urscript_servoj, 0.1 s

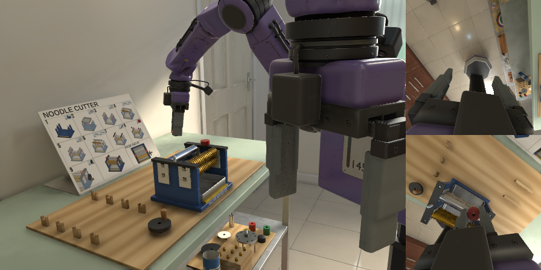R joints 145 0 -75 111 67 -74 -58, 282 -595 200, 13 -3 -99, -28 -96 -1, 28. L joints 151 32 51 96 -8 -107 80, 461 158 317, 0 0 -100, 0 -100 0, 94. Torso joints 742. Base. Camera 673 350 456, -44 -86 -26, -89 46 -4
servoj([2.5293, 0.0059, -1.3155, 1.9356, 1.1681, -1.2956, -1.0061]) # right
rq_move(178) # right
servoj([2.6321, 0.5648, 0.8889, 1.6818, -0.1410, -1.8745, 1.3905]) # left
rq_move(0) # left
set_torso([0.742])
set_base([0.000, 0.000, 0.0000])

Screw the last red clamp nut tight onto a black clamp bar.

servoj([2.5863, -0.1591, -1.1870, 2.0616, 1.1804, -1.2898, -1.1668]) # right
rq_move(205) # right
servoj([2.6323, 0.5662, 0.8892, 1.6834, -0.1426, -1.8726, 1.3901]) # left
set_base([0.000, 0.000, 0.0004])
